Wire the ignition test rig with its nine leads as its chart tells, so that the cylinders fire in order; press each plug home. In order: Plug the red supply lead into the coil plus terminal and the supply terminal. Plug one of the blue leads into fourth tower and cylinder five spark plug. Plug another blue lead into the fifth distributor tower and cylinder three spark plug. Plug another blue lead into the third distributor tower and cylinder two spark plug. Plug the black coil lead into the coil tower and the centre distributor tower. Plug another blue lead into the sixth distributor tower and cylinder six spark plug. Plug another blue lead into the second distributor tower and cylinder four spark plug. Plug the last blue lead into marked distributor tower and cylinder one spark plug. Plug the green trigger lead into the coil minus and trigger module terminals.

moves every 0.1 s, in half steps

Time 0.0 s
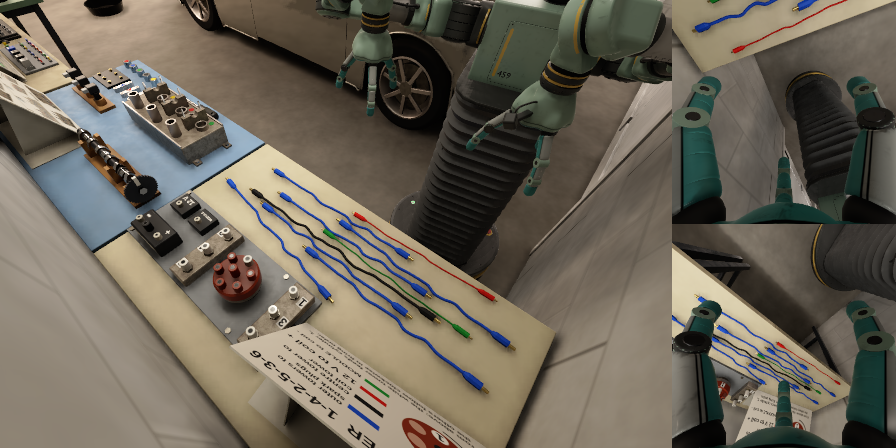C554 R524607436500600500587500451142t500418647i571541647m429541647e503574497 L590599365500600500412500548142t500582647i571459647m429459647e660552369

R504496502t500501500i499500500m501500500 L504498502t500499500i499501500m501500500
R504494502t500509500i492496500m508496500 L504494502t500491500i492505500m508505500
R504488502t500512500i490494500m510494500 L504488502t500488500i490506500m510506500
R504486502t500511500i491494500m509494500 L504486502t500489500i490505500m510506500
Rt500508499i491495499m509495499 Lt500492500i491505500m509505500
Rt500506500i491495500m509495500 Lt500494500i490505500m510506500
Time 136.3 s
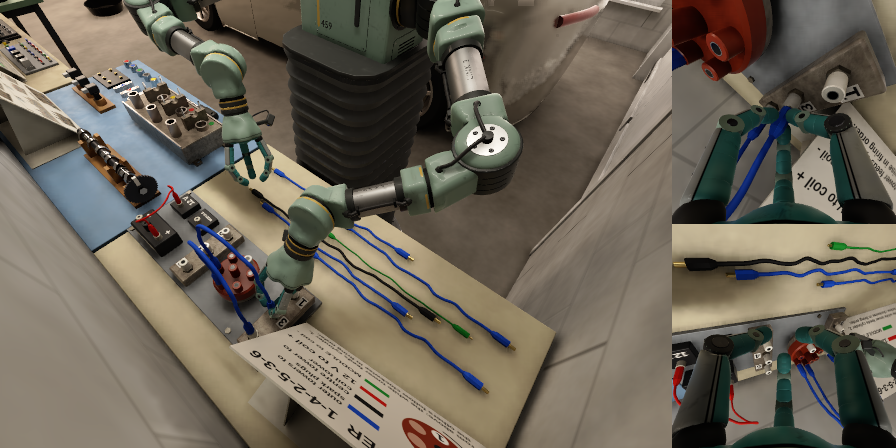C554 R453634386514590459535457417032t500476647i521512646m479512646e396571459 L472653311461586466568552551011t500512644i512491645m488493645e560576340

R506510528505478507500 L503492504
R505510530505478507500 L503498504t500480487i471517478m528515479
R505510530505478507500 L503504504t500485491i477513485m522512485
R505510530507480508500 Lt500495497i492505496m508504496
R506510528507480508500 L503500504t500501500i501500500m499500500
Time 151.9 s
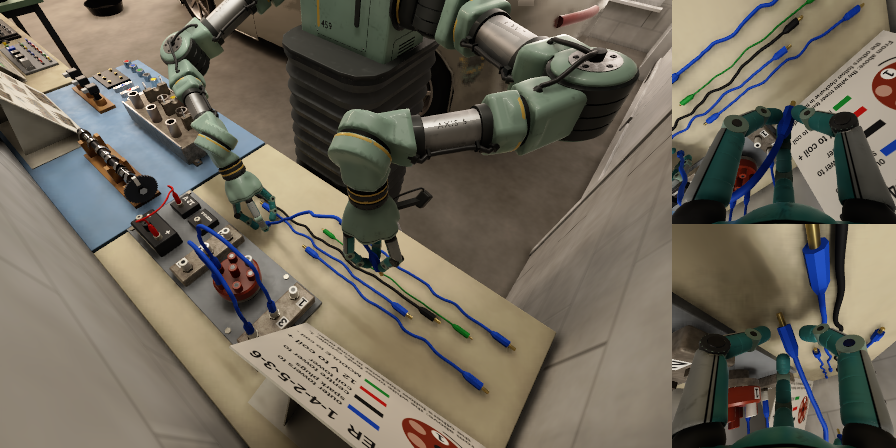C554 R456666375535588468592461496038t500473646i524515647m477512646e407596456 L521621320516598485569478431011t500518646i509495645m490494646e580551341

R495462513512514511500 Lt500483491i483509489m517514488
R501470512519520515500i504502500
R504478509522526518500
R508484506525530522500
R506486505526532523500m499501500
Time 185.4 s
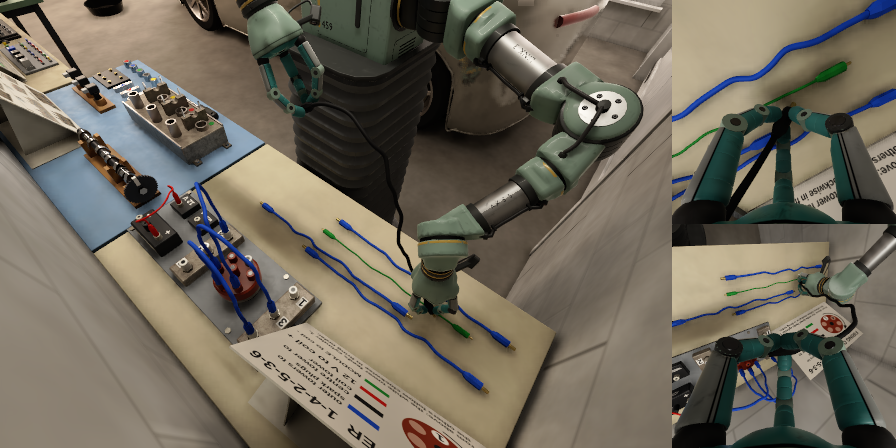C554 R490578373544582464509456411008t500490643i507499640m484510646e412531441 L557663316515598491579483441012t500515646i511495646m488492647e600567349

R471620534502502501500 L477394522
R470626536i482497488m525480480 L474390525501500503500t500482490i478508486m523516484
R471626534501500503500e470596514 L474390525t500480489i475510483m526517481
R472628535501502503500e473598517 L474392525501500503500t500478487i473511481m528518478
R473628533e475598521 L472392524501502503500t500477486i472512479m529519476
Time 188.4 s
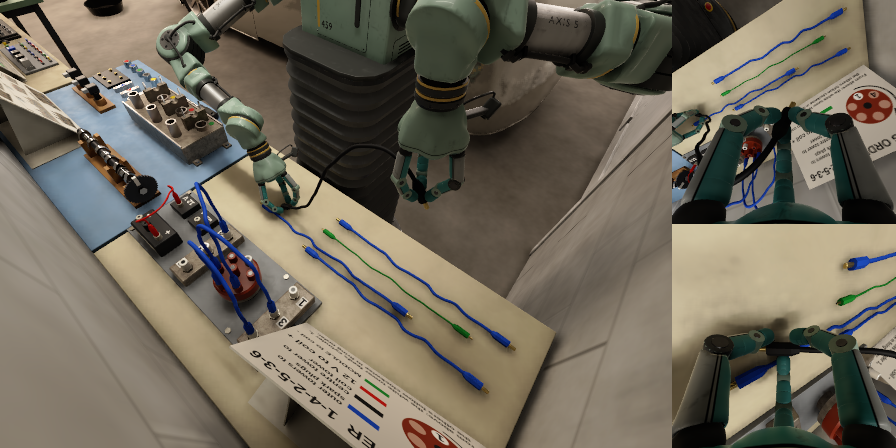C554 R470667393539585466509459409032t500477645i519508644m475514646e402596463 L537588332508599492578489439011t500514646i510494645m487493647e600541350

R489460512504490509500t500488502i512509503m495504500
R492466511509486514500i509507502m496503500
R495472509510480519500
R498478504515476524500t500498500
R499484502516472526500
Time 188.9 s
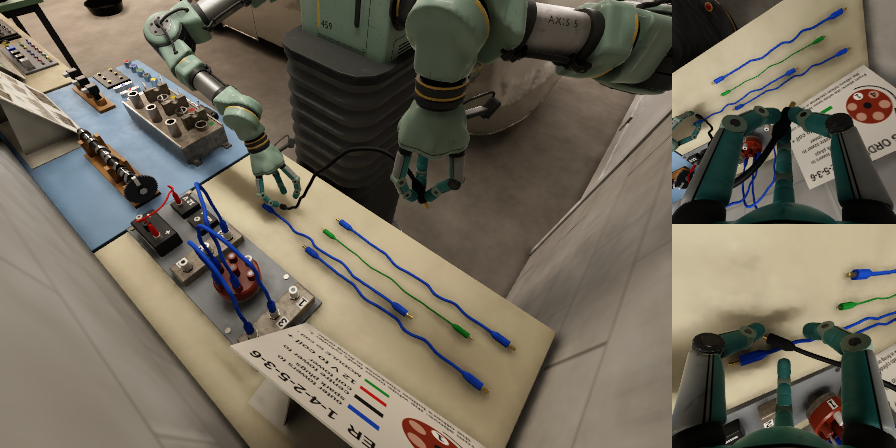C554 R468661395532592476525468409051t500467647i529516646m471517646e401586457 L537588332508599492578489439011t500514646i510493645m487493647e600541350

R502488501517470527500 Lt499484492i480507489m524515483
R504488502517468527500
R504488502517468527500
R504488502517468527500
R504490502518470530500
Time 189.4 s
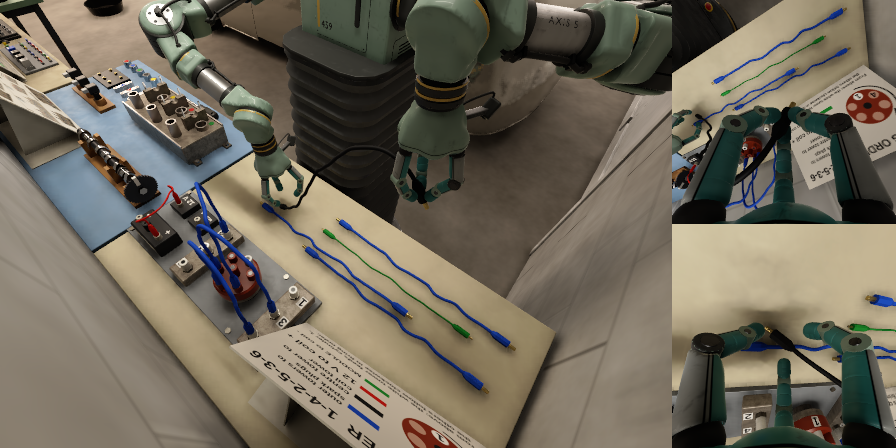C554 R468660395517598494550486414051t500466647i529517646m471517646e408575442 L537588332508599492578489439012t500514646i510493646m487492647e600541350

R504490502518470530500
R504490502516470529500
R504490502517468527500
R505490503517468527500
R504490502516468529500
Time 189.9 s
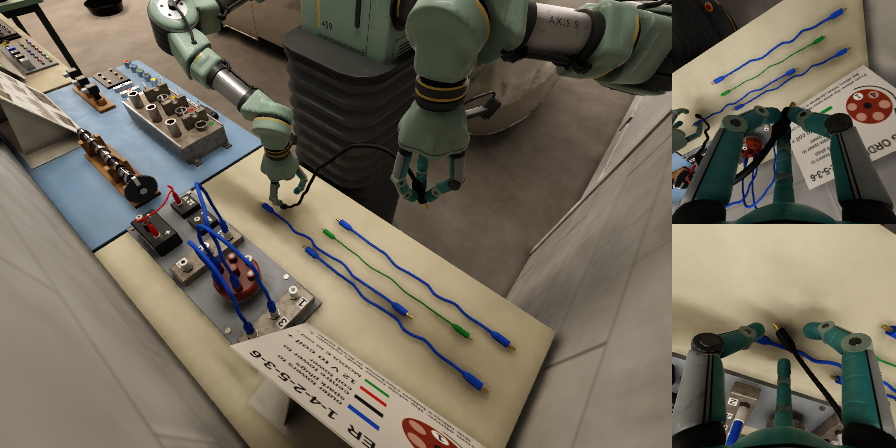C554 R469658395496600508569509428051t500466647i529517646m471517646e420568430 L537588332508599492578489439012t500514646i510493646m487492647e600541350

R504490502515474524500 Lt499485492m525515483
hold
R501496503503494506500
hold
hold
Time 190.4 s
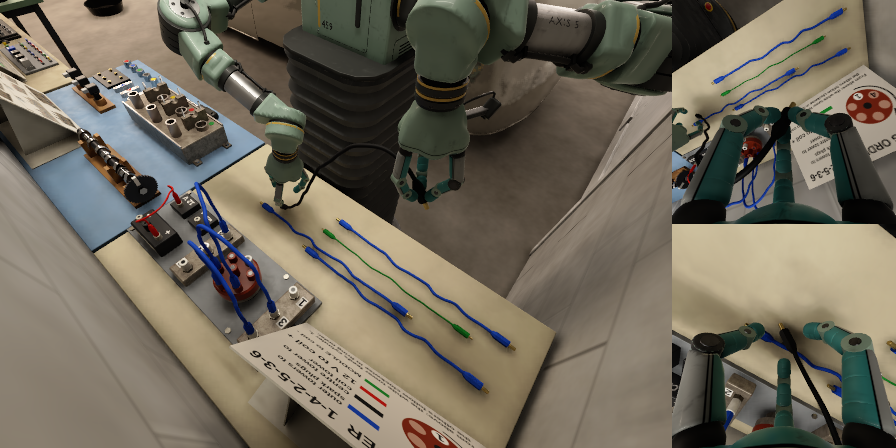C554 R469658395486598513574519435051t500466647i529517646m471517646e427565424 L537588332508599492578489439012t500514646i511493646m487492647e600541350

hold
hold
R497502496508512502500
R491508491514522503500
R489514487519528503500 Lt499485492i480508488m525515482
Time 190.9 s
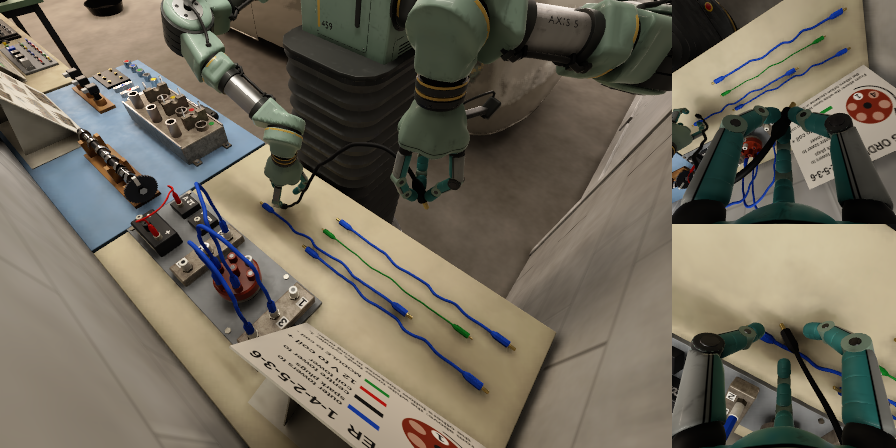C554 R468659394486597518568523431051t500466647i529517646m471517646e429566423 L537588332508599492578489439012t500514646i511493646m488492647e600541350

R489518487518528500500t500503500i497499500m503498500
R493522487515522501500t500506498i493496498m507496498 Lt499485492
R496526491511516501500t500503500i498499500m502499500 Lt499485492i480507488
R502528492506510501500t500506499i493496498m508496498 Lt499485492m525515482
R505530494504506502500t500512496i485491494m515491494 Lt499485493
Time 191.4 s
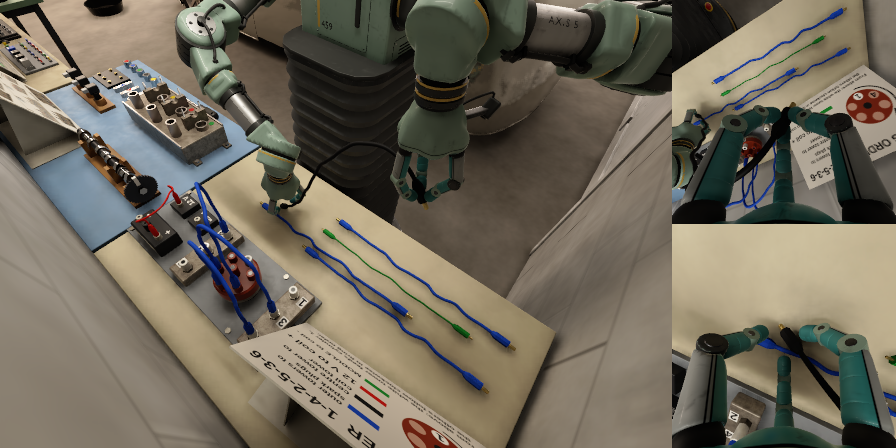C554 R467664392489595529558530424037t500473646i523513645m478513645e434571421 L537588332508599492578489439011t500514646i511494646m488492647e600541350

R508528493502504501500t500498501i502501501m498501501 Lt499485493
R510526494t500494502e521540499 Lt499485493
R507516495 Lt499485492m526516482
Lt499485492
Lt499485492
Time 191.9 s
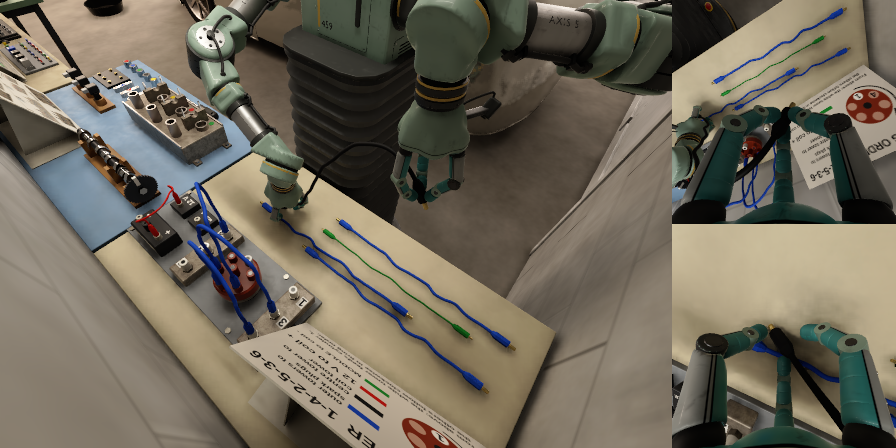C554 R468668390489595530557531424043t500470647i526515646m475514646e437577421 L537588332508599492578489439011t500514646i511494646m488492647e600540350

Lt499485492m526516481
Lt499485492
Rt500505500i496498500m504498500 Lt499485492
Lt499485492
Rt500505500i496498500 Lt499485492
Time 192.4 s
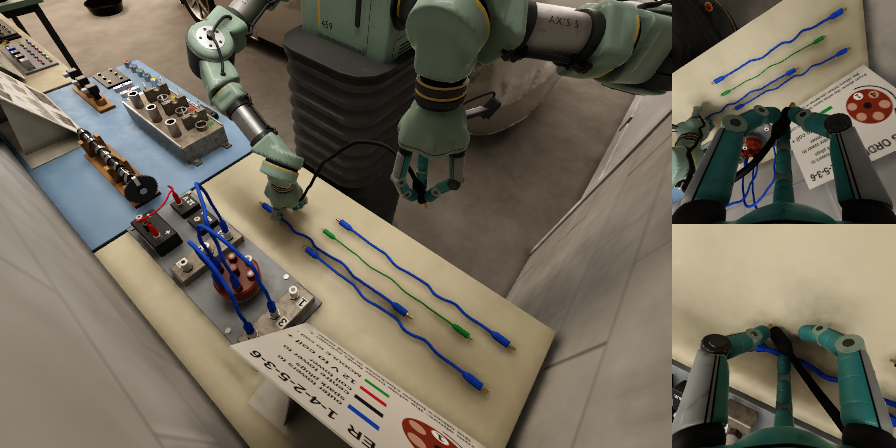C554 R468668390489595530557531424036t500474647i523513647m478513646e437577421 L537588332508599492578489439011t500514646i511494646m488492647e600541350

Rt500505500i496498500m504498500 Lt499485492
Rt500505500i496498500m504498500 Lt499485492
Rt500505500i496497500m504498500 Lt499485492
Rt500505500i496497500m504497500 Lt499485492
Rt500505500i496497500m504497500 Lt499485492
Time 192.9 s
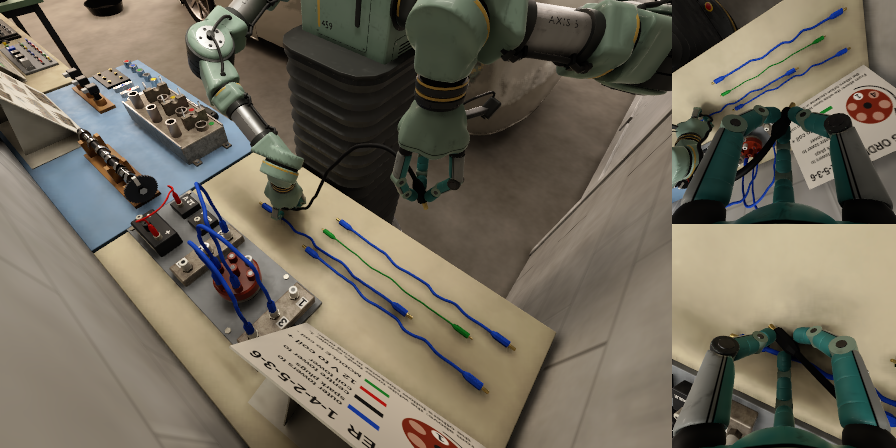C554 R468668390489595530557531424023t500481647i518510647m483510647e437577421 L537588332508599492578489439011t500514646i511494646m488492647e600541350

Rt500505500i496498500m504497500 Lt499485492
Rt500500499i495497500m504498500 Lt498485492
Ri500500499m504498500 Lt498486492
Rm504498500 Lt498486492
Rt500510497i488494494m511494494 Lt498486492
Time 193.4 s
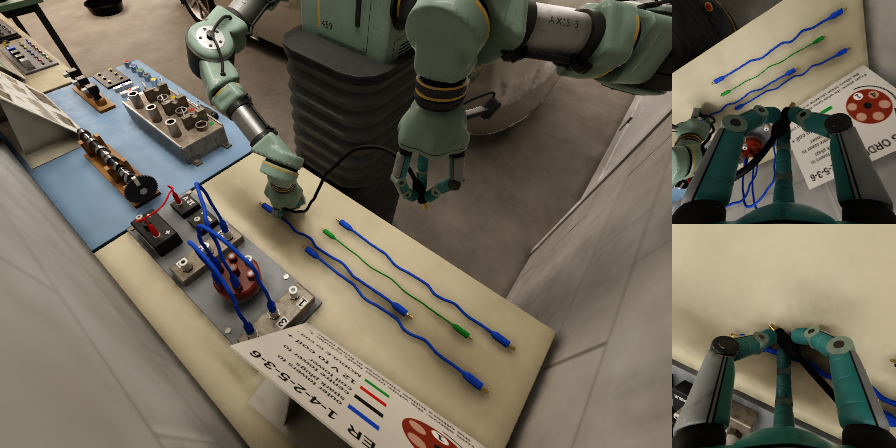C554 R468668390489595530557531424018t500482646i517509646m487507647e437577421 L537588332508599492578489439011t500514646i511494646m488492647e600541350

Rt500519492i477487487m520488486 Lt498486493
Rt500524487i469483479m527485478 Lt498486493i480506488
Lt498486493
Rm527487479 Lt498486492
Lt498486492
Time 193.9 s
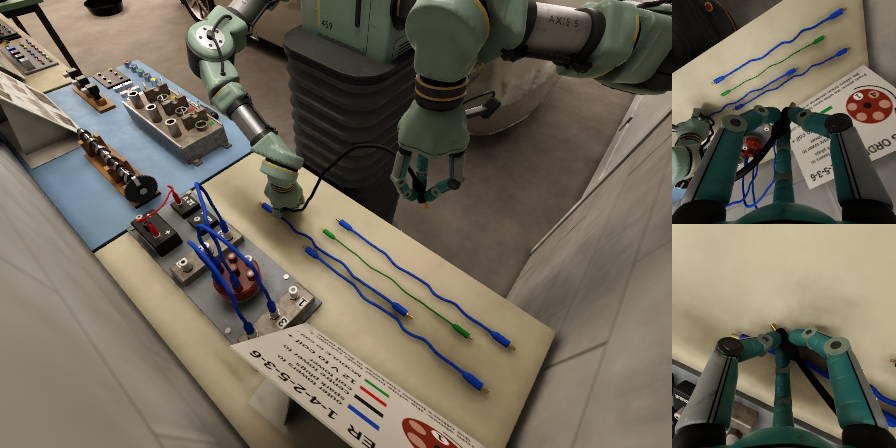C554 R468668390489595530557531424011t500487645i514507646m488505645e437577421 L537588332508599492578489439011t500514646i511494646m488492647e600541350

Rt500518490i474486482m525489483 Lt498486492
Rt500515492i477489486m521492486 Lt498486493m527516480
Rt500517490i474487483m524490484 Lt498486493
Rt500520488i472486480m526489481 Lt498486493
Rt500521488i471485479m528488480 Lt498486493
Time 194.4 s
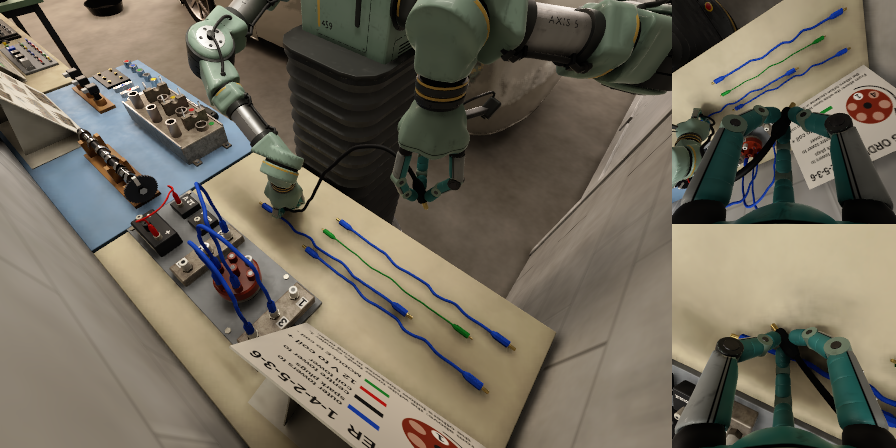C554 R468668390489595530557531424011t500487645i514507646m488505645e437577421 L537588332508599492578489439011t500514646i511494646m488492647e600541350

R490484506494504499500 L488504510501494503500t498486493
R468450515484510496500t500520488 L462518521502484510500t498486493
R443422522471518494500i470485478 L437534530501472516500t498486493
R427410527465524493500 L420542537501464521500t498486493
R421416531463526492500 L413546540502462522500t498485492i478507487m528516479
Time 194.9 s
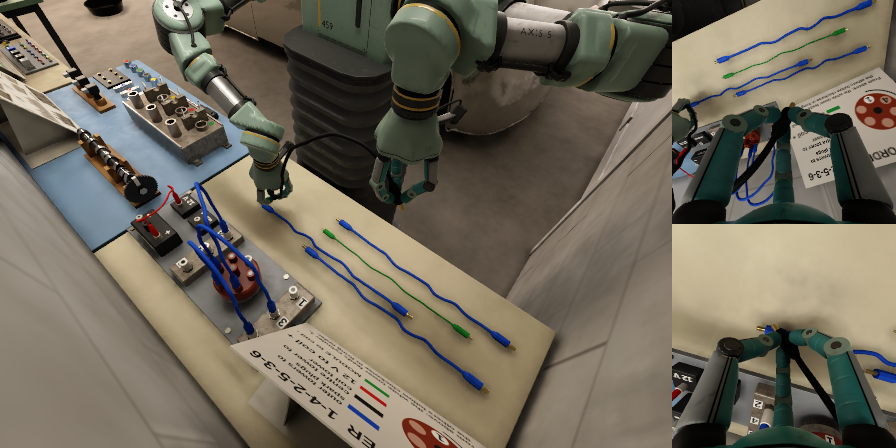C554 R459657393494599516550517415011t500488645i514507646m489505645e423567427 L527594336501600494588496452011t500514646i511494646m488492647e596541348

R421426531462526491500 L415546541502462522500t498482490i476509484m530518476
R422434532461528493500 L419546539501462523500t498480489i473510482m533519473
R422440532461528493500m528489480 L419546539501462523500t498479488i472511480m534520471
R422442532461528493500 L419546539503462524500t498480488m532519474
R422444532461526493500 L418546540504462522500t498480488m531518475
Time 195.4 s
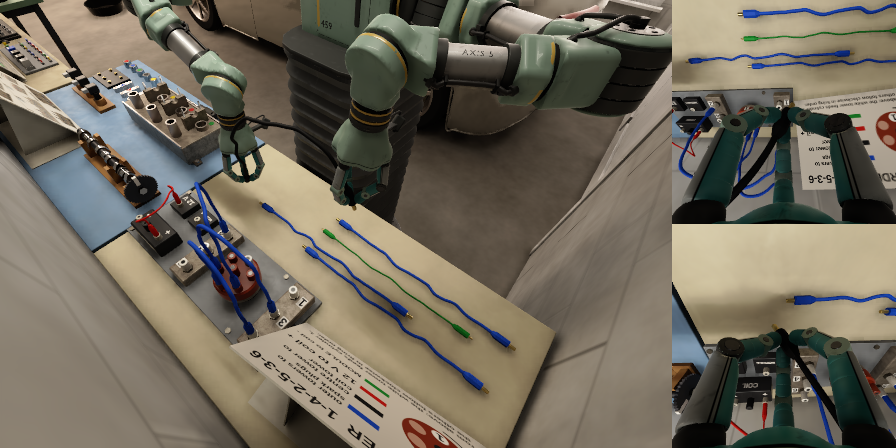C554 R443644398499599488532488406011t500488645i514507646m489505645e401557449 L509604344487599494597511478011t500514646i511494646m488492647e587544344

R420444532461526493500 L418546540502462522500t498480488
R420444532461528493500 L416546540501462523500t498480488
R420444532459528492500 L416548540501462523500t498480489
R422444533459528492500 L418548540501462523500t498480489
R423446527461526493500i469485478m528490480 L418546540502462522500t498480489i472510481
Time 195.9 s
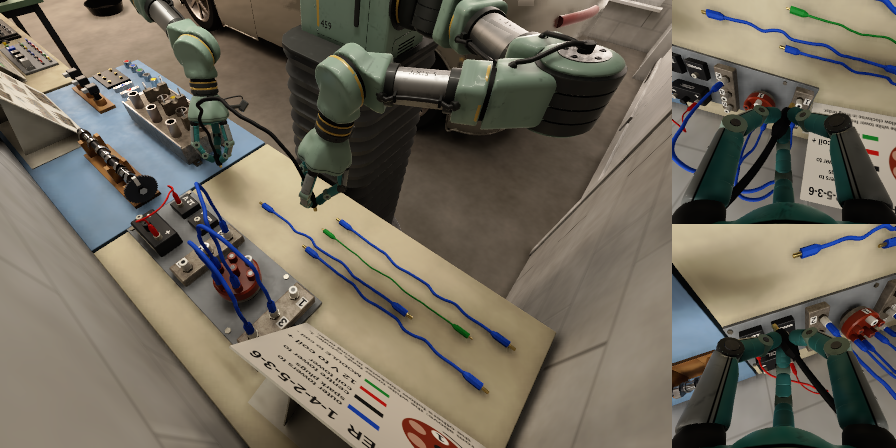C554 R426633403499591460511460409011t500488645i514507646m489505645e387556478 L490615351474596489596527506011t500513646i511494646m488492647e575549340

R421452517465524493500 L418546540502462522500t498480489
R420460498471520494500 L418546540501462523500t498480488
R418472475477516497500 L418548540501462523500t498480488
R418484450485510499500 L418548540501462523500t498480489
R417494430491506500500 L417548538504462522500t498480489
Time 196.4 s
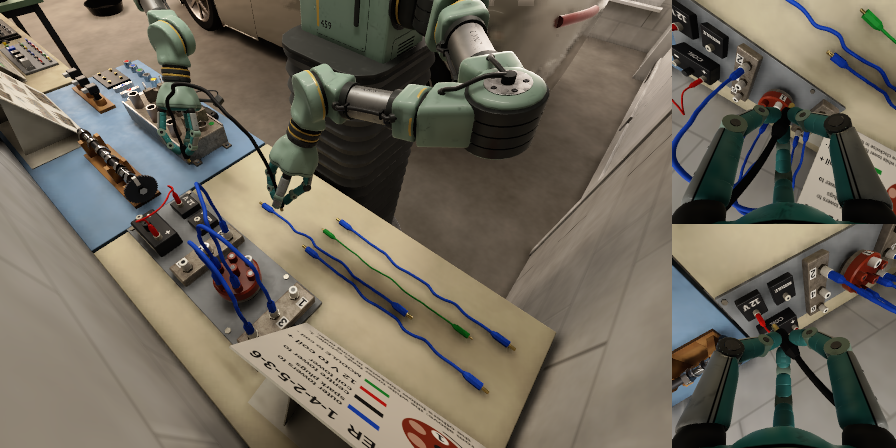C554 R408626399496583444499444417011t500488645i514507646m489506645e385559495 L472625359464591482586540532011t500513646i511494646m488492647e557557338

R417500413 L431540532503466520500t498483490i475508483m529517478
R418504407 L458524521t498480489i472510481m531519475
R423508405t499519488i469486477m529491480 L483510511t498482490i474509483m529518477
R430514409 Lt498487493i480505488m524514483
R443524416 L503498504499500502500t498487493
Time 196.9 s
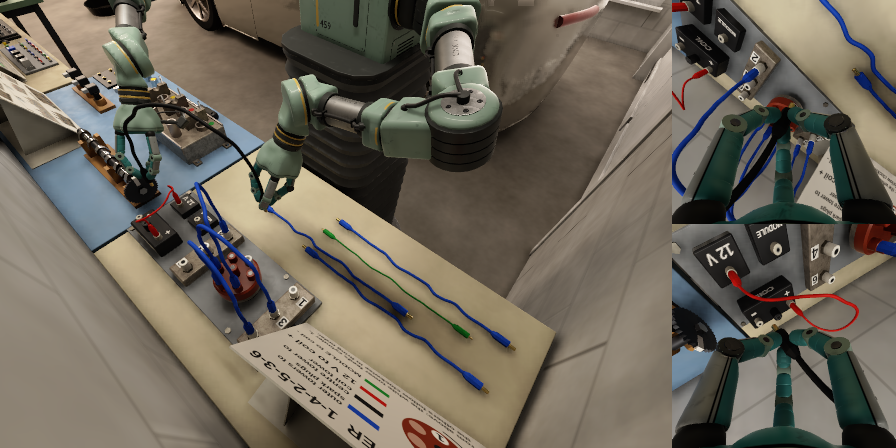C554 R391628380496583444498444417011t500489644i514508646m489506645e386560482 L464630362460589478578546542011t500514646i511494646m488492647e547563339

R458538426 Lt498487493m527516480
R474550437 Lt498487493m527517479
R487554448t499518489 Lt498487493
R495552461 Lt498487493
R501544473 Lt498487493i479505489m527516480
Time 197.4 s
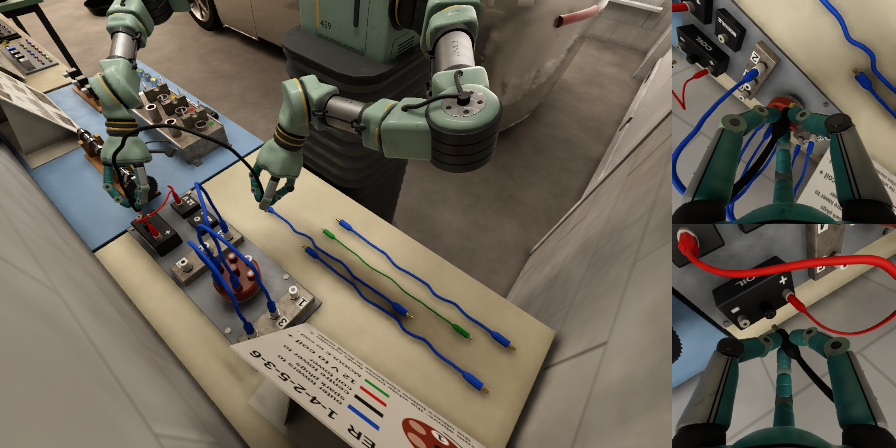C554 R386639367496582444498443418010t500489644i514507646m489506645e391568469 L465630362459589478578546542011t500514646i511494646m488492647e547563339

R502532483t499517490i468487477 Lt498487493
Lt498487493
Lt498487493
Lt498487493
Lt498487493i479505488
Lt498487493
Rt499516490m530490479 Lt498487493
Lt498487493
R504498502 L502498501t498487493
R505496503 L504498500t498487493
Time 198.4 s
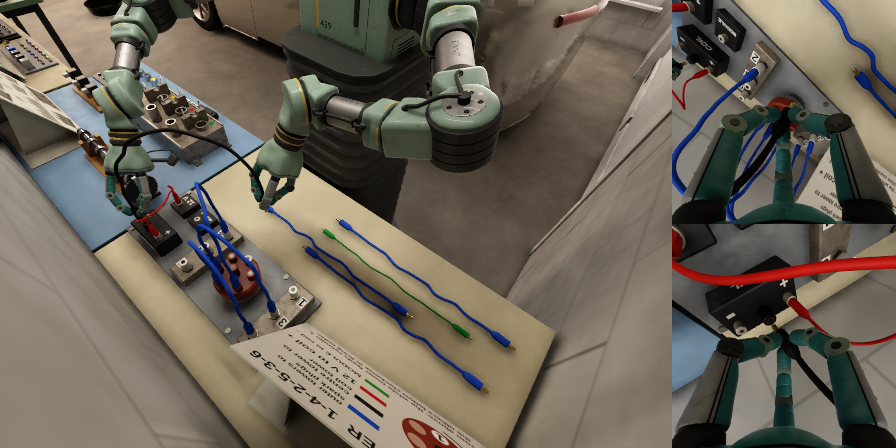C554 R386643365496582443498443418011t500489644i514508646m489506645e393571466 L465630362459589478578546542011t500514646i511494646m488492647e547563339

Lt498487493
R504496502 Lt498487493
Lt498487493
Rt499516491i467487476m530491480 Lt498487493
Lt498487493
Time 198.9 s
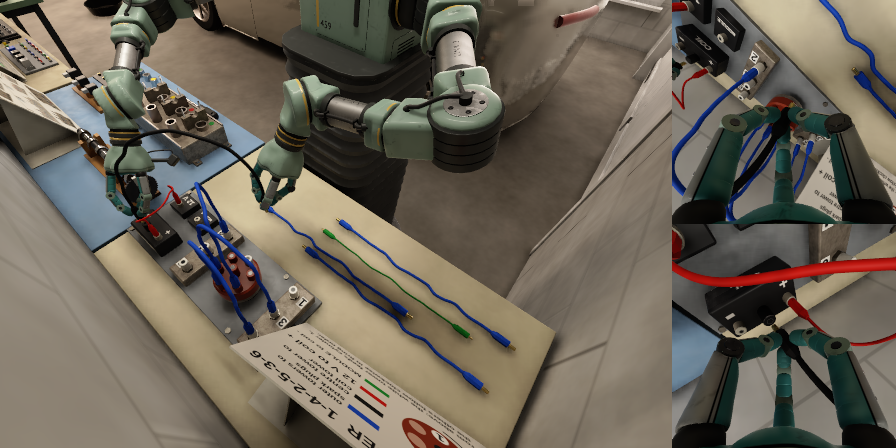C554 R386643365496582443498443418011t500489644i514508646m489507646e393571466 L465630362459589478578546542011t500514646i511494646m488492647e547563338

R503498504499502497500 Lt498487493
R503500506497508492500t499515491m530491479 Lt498487493
R503502508498518487500t499515492 Lt498487493
R503506508498516487500t499515492e501504498 Lt498487493
R502506505t499515492 Lt498487493
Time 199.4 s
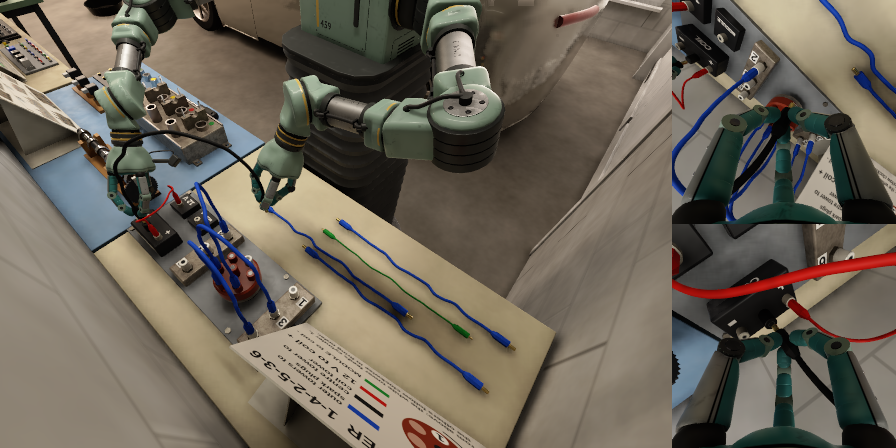C554 R387644366497582443489443419011t500489645i514508646m489507646e392571467 L465630362459589478578546542011t500514646i511494646m488492647e547563338

R502508505499504497500t499515491 Lt498487493
R503508504t499515491 Lt498487493
R503510504t499515491 Lt498487493
R504512502t499515491i467487475 Lt498487493
R504510502t499514492m530491480 Lt498487493i479504488
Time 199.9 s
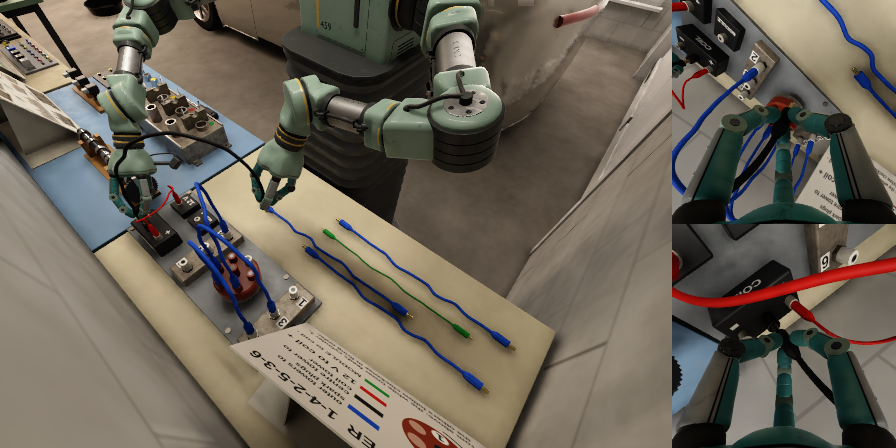C554 R386646366496582442487442419010t500490644i514508646m489507646e393572467 L465629362459589478578546542011t500514646i511494646m488492647e547563338

Rt499514492m530491480 Lt498487493
Rt499513492m529492481 Lt498487493
Rt499513492 Lt498487493
Rt499513492 Lt498487493
Rt499513493i467487475m530491480 Lt498487493
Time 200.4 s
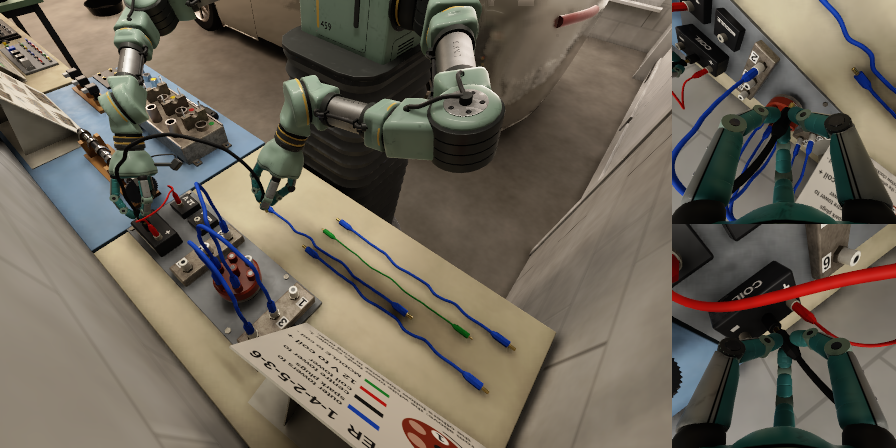C554 R386646366496582442487442419011t500490644i513509646m488508646e393573466 L465630362459589478578546542011t500514646i511493646m488492647e547563338

R503502504t499513492i466487474m531490478 Lt498487493
R503508504t499513492i466486474 Lt498487493
R503514504t499513493m531491479 Lt498487493
R503518504t499513493 Lt498487493
R503520504t499513492 Lt498487493
R504522505t499513492 Lt498487493
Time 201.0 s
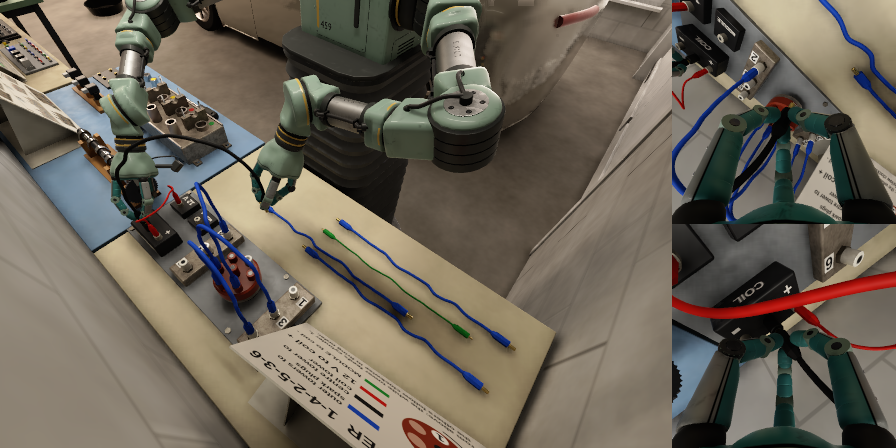C554 R386648366496581442487442420010t500490644i513509646m488508646e393574466 L465630362459589478578546542011t500514646i511493646m488492647e547563338

R504526505t499512493 Lt498487493
R504530505t499511494i465486473 Lt498487493
R503534504t499511494 Lt498487493
Rt500516490i471480478m528481478 Lt498487493
Rt500516489 Lt498487493
